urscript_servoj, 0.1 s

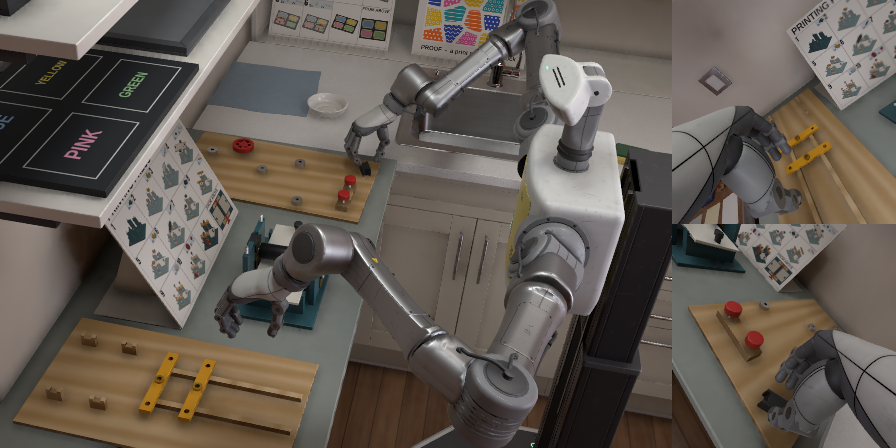R joints 58 107 -81 136 61 -29 38, 494 -405 58, -1 0 -100, 92 40 -1, 32, tips 15 26 134, 25 74 135, 6 75 135, -11 75 131. L joints 37 93 -21 127 75 -72 49, 567 422 213, 0 0 -100, -100 -1 0, 47, tips 13 -19 134, 25 -82 135, 6 -83 135, -12 -83 131. Torso joints 728. Base. Camera 282 1447 1235, 12 -79 -60, -98 -19 6
servoj([1.0162, 1.8694, -1.4182, 2.3722, 1.0677, -0.5055, 0.6640]) # right
rq_move(176) # right
set_thumb([0.015, 0.026, 0.134]) # right
set_index([0.025, 0.074, 0.135]) # right
set_middle([0.006, 0.075, 0.135]) # right
set_ring([-0.011, 0.075, 0.131]) # right
servoj([0.6396, 1.6304, -0.3702, 2.2087, 1.3166, -1.2531, 0.8632]) # left
rq_move(140) # left
set_thumb([0.013, -0.019, 0.134]) # left
set_index([0.025, -0.082, 0.135]) # left
set_middle([0.006, -0.083, 0.135]) # left
set_ring([-0.012, -0.083, 0.131]) # left
set_torso([0.728])
set_base([0.000, 0.000, 0.0000])

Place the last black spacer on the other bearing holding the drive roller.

servoj([0.9668, 1.8450, -1.4360, 2.3565, 0.9559, -0.4711, 0.7319]) # right
set_thumb([0.014, 0.026, 0.134]) # right
servoj([0.6386, 1.6316, -0.3695, 2.2093, 1.3170, -1.2521, 0.8634]) # left
rq_move(141) # left
set_thumb([0.013, -0.020, 0.134]) # left
set_base([0.000, 0.000, 0.0001])
